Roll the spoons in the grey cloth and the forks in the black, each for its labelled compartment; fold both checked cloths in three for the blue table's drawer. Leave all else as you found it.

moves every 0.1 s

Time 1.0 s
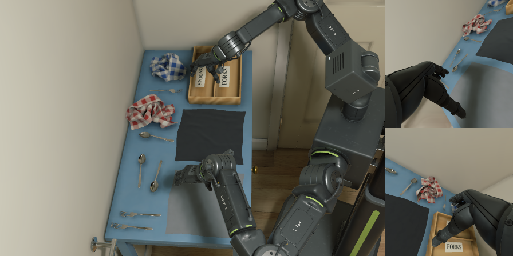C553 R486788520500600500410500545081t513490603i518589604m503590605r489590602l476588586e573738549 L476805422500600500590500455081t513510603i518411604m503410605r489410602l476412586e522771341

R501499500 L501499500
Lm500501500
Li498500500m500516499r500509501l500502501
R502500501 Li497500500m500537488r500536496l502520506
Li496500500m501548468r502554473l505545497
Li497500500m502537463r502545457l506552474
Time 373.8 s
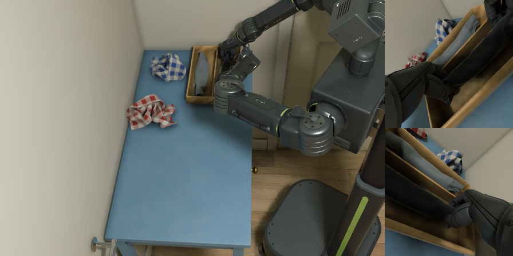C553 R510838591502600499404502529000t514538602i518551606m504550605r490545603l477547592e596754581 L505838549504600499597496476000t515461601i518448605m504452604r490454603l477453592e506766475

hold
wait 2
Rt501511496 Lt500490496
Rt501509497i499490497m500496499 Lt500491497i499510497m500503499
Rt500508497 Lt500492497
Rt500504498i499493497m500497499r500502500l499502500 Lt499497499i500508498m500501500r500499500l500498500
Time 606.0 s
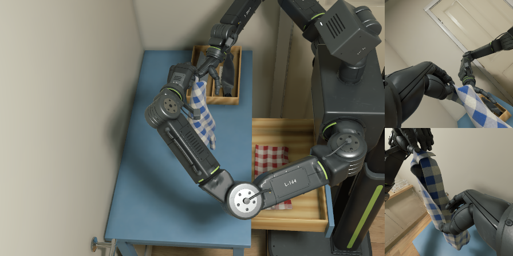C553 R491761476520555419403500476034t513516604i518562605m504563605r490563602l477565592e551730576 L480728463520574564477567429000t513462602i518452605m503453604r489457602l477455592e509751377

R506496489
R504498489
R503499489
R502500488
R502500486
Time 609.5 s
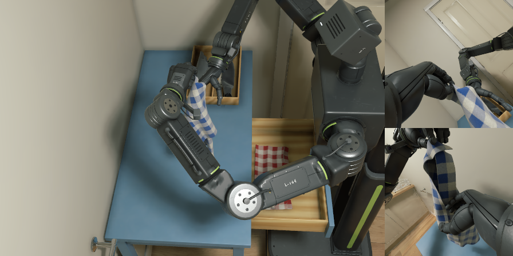C553 R491762466520555419403500476034t513516604i518562605m504563605r490563602l477565592e546719567 L480728463520574564477567429000t513462602i518452605m503453604r489457602l477455592e509751377

hold
hold
hold
hold
hold
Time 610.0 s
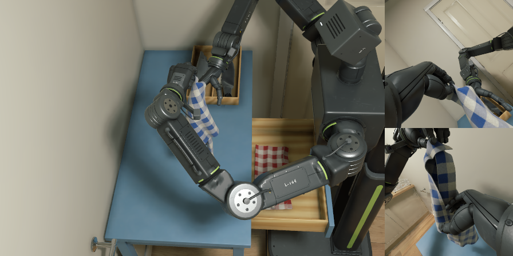C553 R491762466520555419403500476034t513516604i518562605m504563605r490563602l477565592e546719567 L480728463520574564477567429000t513462602i518452605m503453604r489457602l477455592e509751377

hold
hold
hold
hold
hold
hold
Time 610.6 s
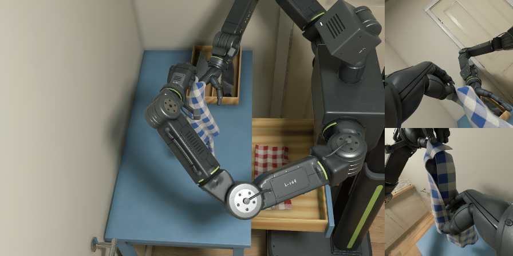C553 R491762466520555419403500476034t513516604i518562605m504563605r490563602l477565592e546719567 L480728463520574564477567429000t513462602i518452605m503453604r489457602l477455592e509751377

hold
hold
hold
hold
hold
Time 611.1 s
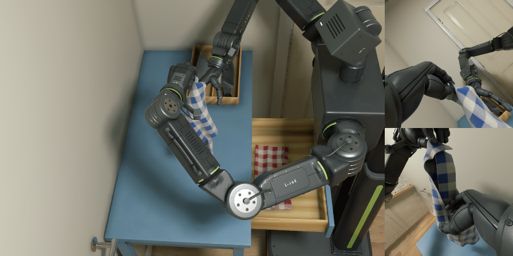C553 R491762466520555419403500476034t513516604i518562605m504563605r490563602l477565592e546719567 L480728463520574564477567429000t513462602i518452605m503453604r489457602l477455592e509751377

hold
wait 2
R500500501
R497501504
R494502506
R492503507
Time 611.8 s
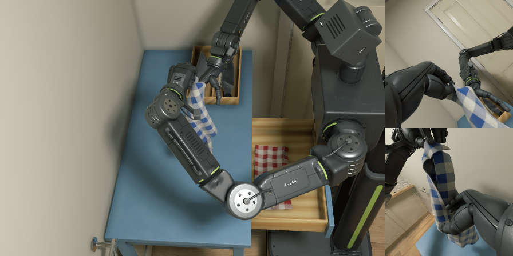C553 R490762467520555419403500476034t513516604i518562605m504563605r490563602l477565592e545722568 L480728463520574564477567429000t513462602i518452605m503453604r489457602l477455592e509751377

R492503504
R492503501
R492503498
R492503498
R494502497
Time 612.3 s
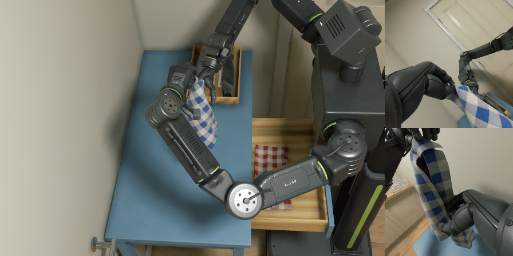C553 R486764468521555419403500476034t513516604i518562605m504563605r490563602l477565592e543726569 L480728463520574564477567429000t513462602i518452605m503453604r489457602l477455592e509751377

R496502498
hold
hold
hold
hold
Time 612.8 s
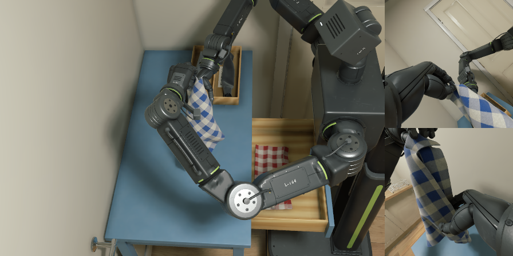C553 R485764467520555419403500476034t513516604i518562605m504563605r490563602l477565592e542727568 L480728463520574564477567429000t513462602i518452605m503453604r489457602l477455592e509751377

hold
hold
hold
hold
hold
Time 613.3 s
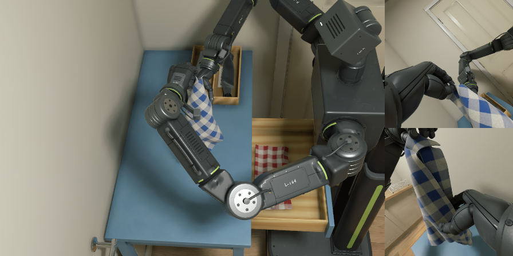C553 R485764467520555419403500476034t513516604i518562605m504563605r490563602l477565592e542727568 L480728463520574564477567429000t513462602i518452605m503453604r489457602l477455592e509751377

hold
hold
hold
hold
hold
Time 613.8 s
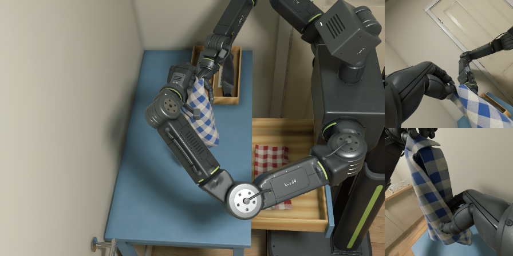C553 R485764467520555419403500476034t513516604i518562605m504563605r490563602l477565592e542727568 L480728463520574564477567429000t513462602i518452605m503453604r489457602l477455592e509751377

hold
hold
hold
hold
hold
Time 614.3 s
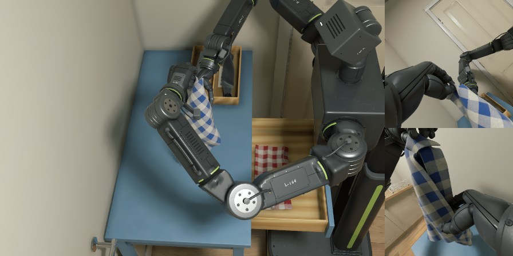C553 R485764467520555419403500476034t513516604i518562605m504563605r490563602l477565592e542727568 L480728463520574564477567429000t513462602i518452605m503453604r489457602l477455592e509751377

hold
hold
hold
hold
hold
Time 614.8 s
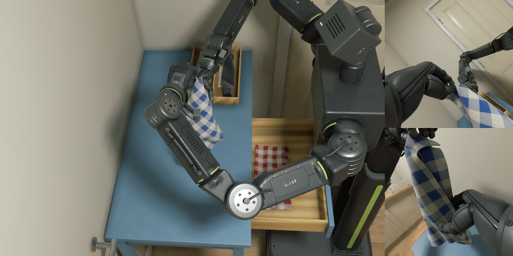C553 R485764467520555419403500476034t513516604i518562605m504563605r490563602l477565592e542727568 L480728463520574564477567429000t513462602i518452605m503453604r489457602l477455592e509751377

hold
hold
hold
hold
hold
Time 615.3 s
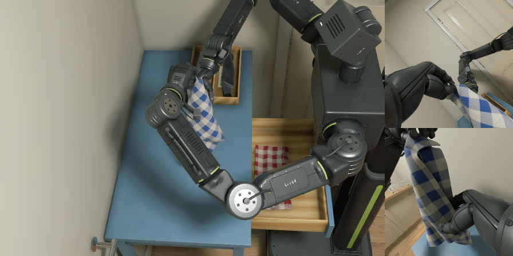C553 R485764467520555419403500476034t513516604i518562605m504563605r490563602l477565592e542727568 L480728463520574564477567429000t513462602i518452605m503453604r489457602l477455592e509751377

hold
hold
hold
hold
hold
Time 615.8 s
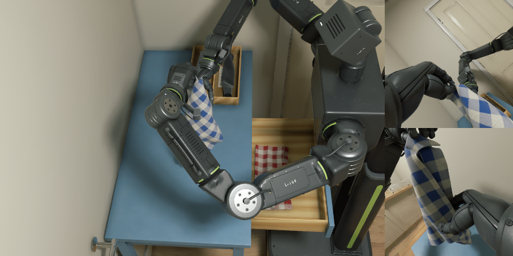C553 R485764467520555419403500476034t513516604i518562605m504563605r490563602l477565592e542727568 L480728463520574564477567429000t513462602i518452605m503453604r489457602l477455592e509751377

hold
hold
hold
hold
hold
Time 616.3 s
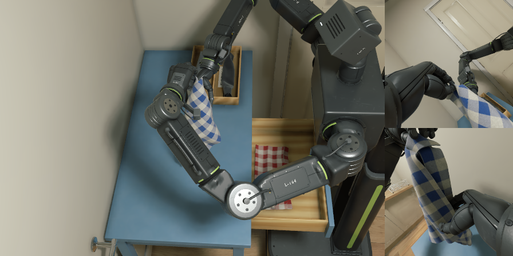C553 R485764467520555419403500476034t513516604i518562605m504563605r490563602l477565592e542727568 L480728463520574564477567429000t513462602i518452605m503453604r489457602l477455592e509751377

hold
hold
hold
hold
hold
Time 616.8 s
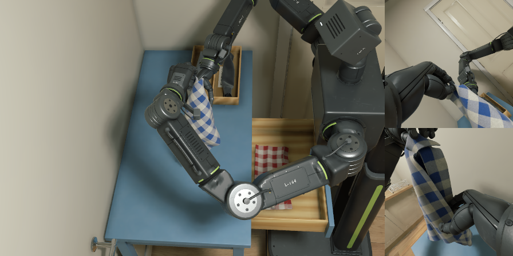C553 R485764467520555419403500476034t513516604i518562605m504563605r490563602l477565592e542727568 L480728463520574564477567429000t513462602i518452605m503453604r489457602l477455592e509751377

hold
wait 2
R501502499
R501504500
R501509500
R502513501
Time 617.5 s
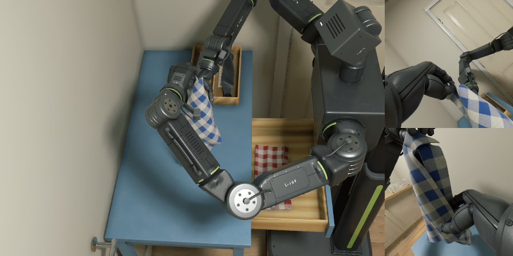C553 R485766467520555419403500476034t513516604i518562605m504563605r490563602l477565592e542728568 L480728463520574564477567429000t513462602i518452605m503453604r489457602l477455592e509751377

R502516501
R502518501
R501517501
R502517501
R502513500
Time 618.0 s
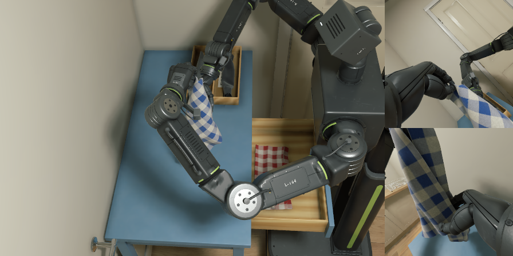C553 R485773468520555419403500476034t513516604i518562605m504563605r490563602l477565592e540730568 L480728463520574564477567429000t513462602i518452605m503453604r489457602l477455592e509751377

R502509500
R501505500
hold
hold
hold
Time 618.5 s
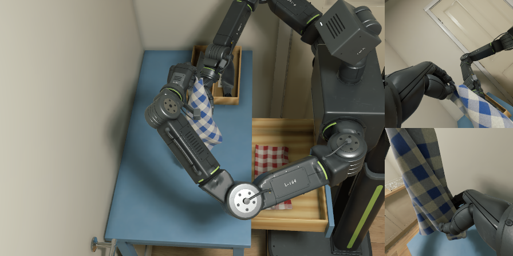C553 R485776468520555419403500476034t513516604i518562605m504563605r490563602l477565592e540731568 L480728463520574564477567429000t513462602i518452605m503453604r489457602l477455592e509751377

hold
hold
hold
hold
hold
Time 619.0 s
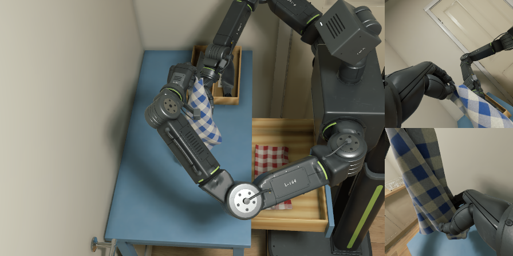C553 R485776468520555419403500476034t513516604i518562605m504563605r490563602l477565592e540731568 L480728463520574564477567429000t513462602i518452605m503453604r489457602l477455592e509751377

hold
hold
hold
hold
hold
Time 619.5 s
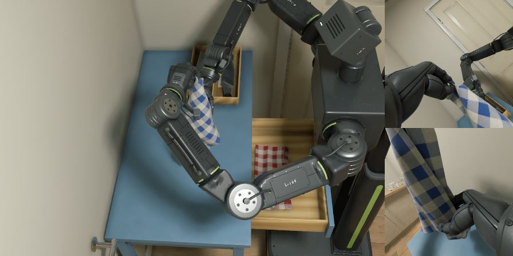C553 R485776468520555419403500476034t513516604i518562605m504563605r490563602l477565592e540731568 L480728463520574564477567429000t513462602i518452605m503453604r489457602l477455592e509751377

hold
hold
hold
hold
hold
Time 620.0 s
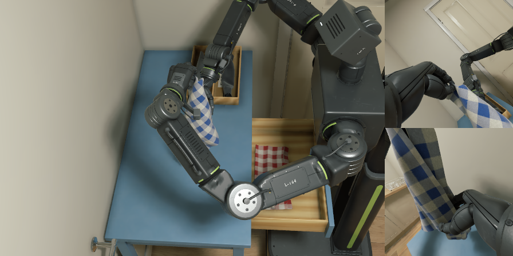C553 R485776468520555419403500476034t513516604i518562605m504563605r490563602l477565592e540731568 L480728463520574564477567429000t513462602i518452605m503453604r489457602l477455592e509751377

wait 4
Ri500499500m500499500r500499500
R502500500t500503500i500498500r500495500l500495500
R502500502t501510498i500495499m500497499r500494500l500494500
R502500503t501517497i500492499m500495499
R501500503t501517496i500491498m500495499r500497500l500497500
Rt501512497i500493499m500495499r500497500l500497500
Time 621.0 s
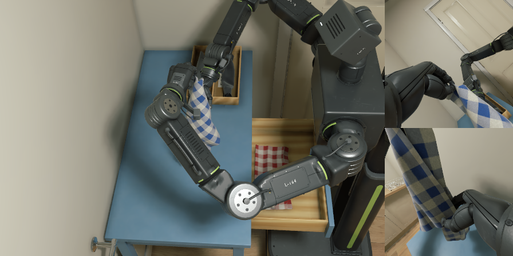C553 R485776469520555419403500476013t514531602i518555604m504558604r490557602l476559592e540732569 L480728463520574564477567429000t513462602i518452605m503453604r489457602l477455592e509751377

Rt501508498i500494499m500495499r500496500l500496500
Rt500504499m500496499r500496500l500495500
Rt499499501m500497500r500496500
Rt499496502i500500501r500496500l501496500
Rt499494503i500501501m500499501
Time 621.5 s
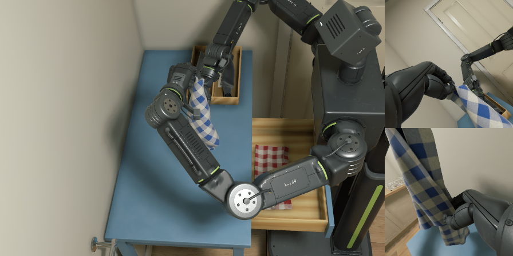C553 R485776469520555419403500476003t514536601i518549603m504553604r490551602l476553592e541733569 L480728463520574564477567429000t513462602i518452605m503453604r489457602l477455592e509751377

Rt499494502i500502501r500497500l500497500
hold
Rt500497501r500498500l500498500
Rt500497501
Rt500497501i500501501r500501500l500501500
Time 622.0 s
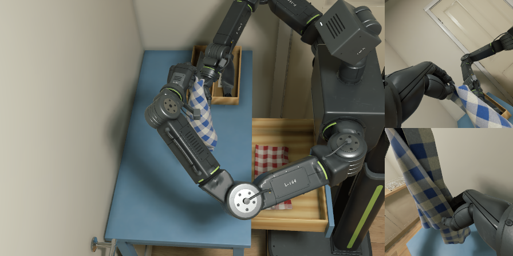C553 R485776469520555419403500476010t513529603i518551604m504552604r490548602l477549592e541733569 L480728463520574564477567429000t513462602i518452605m503453604r489457602l477455592e509751377

Rt500497501m499500501r500505500l500505500
Rt500503499r500501500l500501500
Rt501509498i500496499m500498500r500499500l500499500
Rt501515495i499493497m500496498r500496500l500497500
Rt501515495i499492497m500496498l500498500
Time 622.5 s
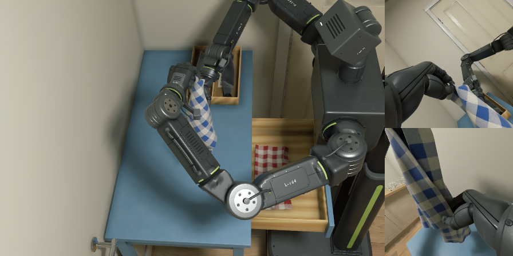C553 R485776469520555419403500476002t513535602i518549604m503551605r490549602l477550592e541733569 L480728463520574564477567429000t513462602i518452605m503453604r489457602l477455592e509751377

Rm500497499l500498500
hold
Ri500494498r500499500
Rt501509496m500498499l500499500
Ri500493498
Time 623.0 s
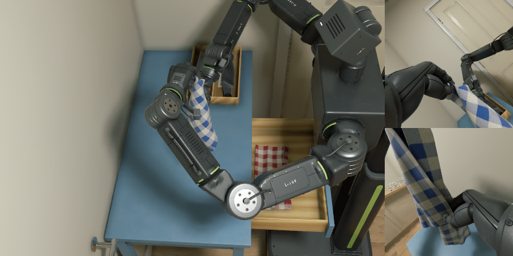C553 R485776469520555419403500476000t513537602i517549604m503549604r490546602l476548592e541733569 L480728463520574564477567429000t513462602i518452605m503453604r489457602l477455592e509751377

Rm500497499r500499500
hold
hold
Rl500499500
Rt501510496
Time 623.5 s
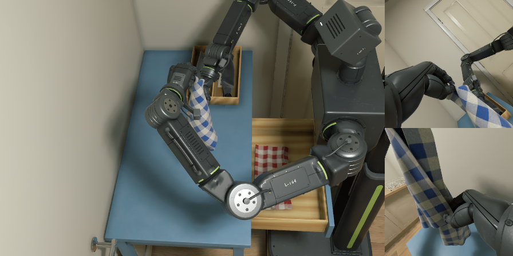C553 R485776469520555419403500476000t513537602i517548604m503548604r490546602l476548592e541733569 L480728463520574564477567429000t513462602i518452605m503453604r489457602l477455592e509751377

hold
hold
Ri500492497r500499500
hold
hold
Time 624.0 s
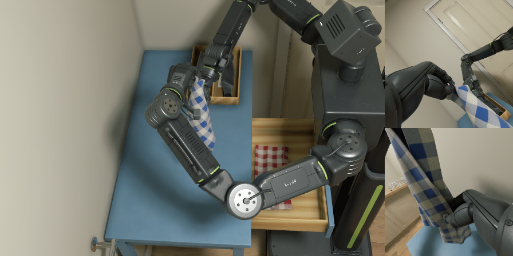C553 R485776469520555419403500476000t513537602i518549604m503548604r490545602l476547592e541733569 L480728463520574564477567429000t513462602i518452605m503453604r489457602l477455592e509751377

hold
hold
hold
R502499502 L501500499499498500500
R502497505502501501500 L501500498499495500500
R502495510504502501500 L501500495498491500500
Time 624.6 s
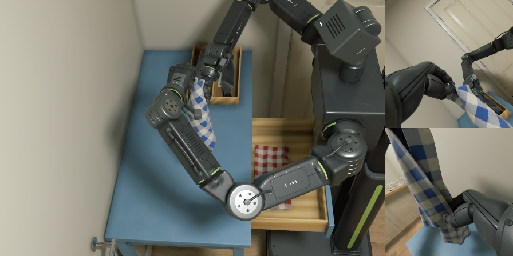C553 R485776470520555419403500476000t513537602i518549604m503548604r490545602l476547592e541733570 L479728463518575564479566428000t513462602i518452605m503453604r489457602l477455592e509751376

R502493513506503501500e510476500 L501500493498487500500
R503492516507504501500e512473499 L501501491497483501500
R503490518508505502500e514471498 L500501491497481501500
R502490518509505502500e515477500 L500501491497481501500
R501490517509505502500e513484501 L500501491497481500500
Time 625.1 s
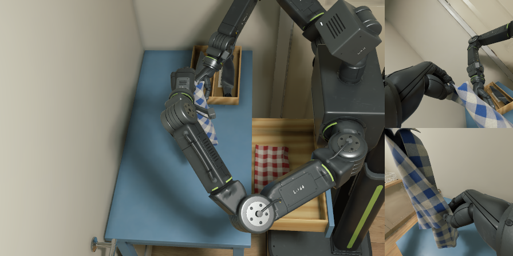C553 R485772478514564424402500482000t513538602i518549604m503548604r490545602l476547592e547722570 L478729459502578563497563423000t513462602i518452605m503453604r489457602l477455592e514749367

R501491515508504502500e512487501 L500502492496483500500
R501491514508504502500e511489502 L499502493496484500500
R501490512508504502500e510490501 L499501493496485500500
R501490512508504502500e509492502 L499501493496485500500
R500490511507504503500e508494502 L499501493496485500500
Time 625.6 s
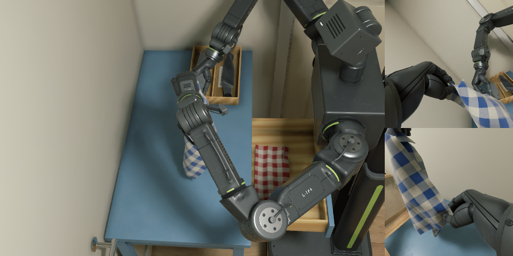C553 R484769484507573432401499488000t513538602i518549604m503548604r490545602l476547592e552717570 L477730456488581557516559421000t513462602i518452605m503453604r489457602l477455592e520745359

R500490511507504503500e508495502 L498502494496485499500
R499490511508504503500e507497502 L498503494496485499500
R499489511508504503500e506498502 L498503494496485499500
R499489510508505503500e505498502 L498502494496485499500
R499489509508505503500e504498501 L498502494497486499500i499510496
